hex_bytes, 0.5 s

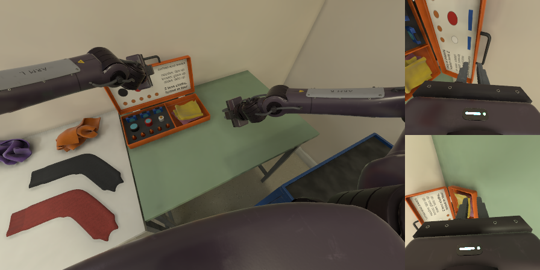R 107 517 486, -31 73 61, 32 69 -65, 20. L -233 370 589, -10 47 88, -21 -87 44, 20. Base. Head -16 54. Camera 641, 0 82 58, 100 0 0

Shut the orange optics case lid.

86B8CE7F08EB80C7FBD228FB9BFA1E6957EA862D0B800800800800800
